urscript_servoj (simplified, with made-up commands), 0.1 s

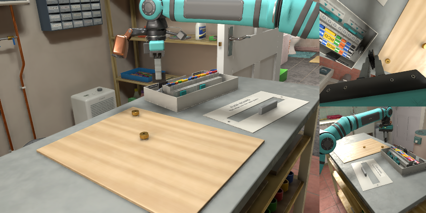R joints -17 30 56 0 94 -26, 906 262 129, 0 1 -100, -68 74 1, 12. Base. Camera 236 954 377, 65 -67 -35, -73 -68 -6
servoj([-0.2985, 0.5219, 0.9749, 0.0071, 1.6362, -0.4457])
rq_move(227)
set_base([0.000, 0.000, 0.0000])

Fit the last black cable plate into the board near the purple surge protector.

servoj([-0.2255, 0.5310, 0.9610, 0.0027, 1.6461, -0.6682])
rq_move(255)
set_base([0.000, 0.000, -0.0002])
